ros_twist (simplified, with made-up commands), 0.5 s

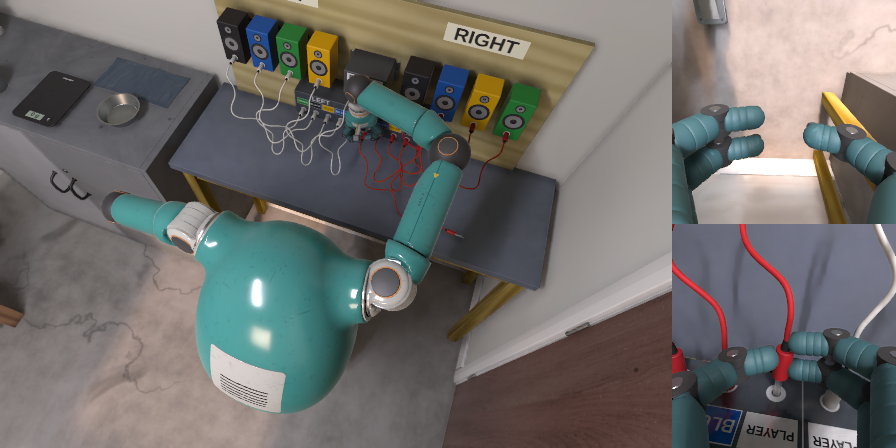R 555 -16 967, 15 -7 -99, -20 97 -10, 5, tips 0 -12 130, 12 11 129, -12 9 132. L 195 345 537, -1 0 -100, 1 100 0, 26, tips 0 22 130, 12 -21 131, -12 -21 131. Base. Camera -243 -223 1978, 43 16 -89, 36 -93 1

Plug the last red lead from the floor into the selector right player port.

right_twist: {linear: {x: 0.031, y: 0.000, z: 0.001}, angular: {x: 0.00, y: 0.00, z: 0.00}}
right_gripper: {position: 0.000}
right_thumb: {thumb_x: 0.000, thumb_y: 0.000, thumb_z: 0.000}
right_index: {index_x: 0.000, index_y: 0.000, index_z: 0.000}
right_middle: {middle_x: 0.000, middle_y: 0.000, middle_z: 0.000}
left_twist: {linear: {x: 0.000, y: 0.000, z: 0.000}, angular: {x: 0.00, y: 0.00, z: 0.00}}
left_gripper: {position: 0.026}
left_thumb: {thumb_x: 0.000, thumb_y: 0.000, thumb_z: 0.000}
left_index: {index_x: 0.000, index_y: 0.000, index_z: 0.000}
left_middle: {middle_x: 0.000, middle_y: 0.000, middle_z: 0.000}
cmd_vel: {linear: {x: 0.000, y: 0.000}, angular: {z: 0.000}}
